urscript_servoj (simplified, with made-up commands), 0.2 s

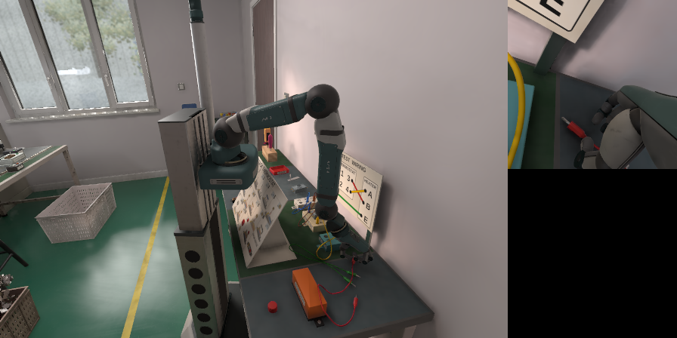R joints 20 64 115 -36 0, 510 -152 818, -1 0 -100, 94 -35 -1, 14, tips 17 27 107, 17 67 107, 6 44 74. Torso joints 782. Base. Camera 234 -839 1491, -10 91 -40, 100 9 -4
servoj([0.3571, 1.1155, 2.0145, -0.6283, 0.0003])
rq_move(219)
set_thumb([0.017, 0.027, 0.107])
set_index([0.017, 0.067, 0.107])
set_middle([0.006, 0.044, 0.074])
set_torso([0.782])
set_base([0.000, 0.000, 0.0000])

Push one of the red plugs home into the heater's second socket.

servoj([0.3435, 1.1645, 1.9808, -0.6477, 0.0022])
set_thumb([0.017, 0.026, 0.106])
set_middle([0.006, 0.044, 0.075])
set_base([0.000, 0.000, -0.0003])
